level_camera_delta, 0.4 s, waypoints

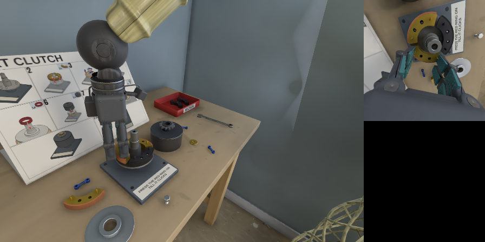R -140 283 341, 0 100 0, 39 0 -92, 53. Camera 375, 5 50 86, 100 -10 0

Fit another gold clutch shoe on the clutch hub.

R501509501500501500491
